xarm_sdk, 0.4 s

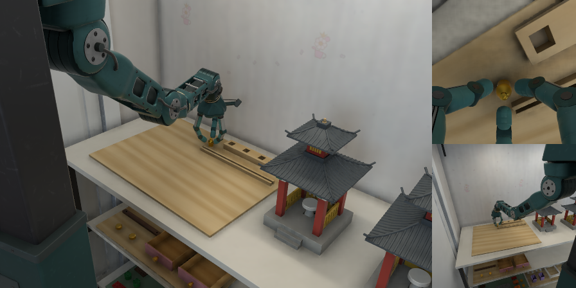R 672 5 42, 0 0 -100, -98 -20 0, 30, tips 0 -23 153, 20 11 153, -20 12 152. Base. Camera -465 -523 732, 79 36 -50, 42 -91 2
arm.set_servo_cartesian([671.6, 5.4, 42.1, 179.8, 0.3, -78.6])
arm.set_gripper_position(170)
arm.move_thumb(0.0, -23.1, 152.6)
arm.move_index(19.7, 11.3, 152.8)
arm.move_middle(-20.4, 11.8, 152.3)
base.move(0.0, 0.0, 0.0)

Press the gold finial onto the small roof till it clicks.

arm.set_servo_cartesian([671.3, 5.6, 24.9, 180.0, 0.2, -78.6])
arm.set_gripper_position(171)
arm.move_thumb(0.0, -23.2, 152.6)
arm.move_index(20.1, 11.3, 152.9)
arm.move_middle(-19.7, 11.1, 152.3)
base.move(-0.1, 0.0, 0.0)
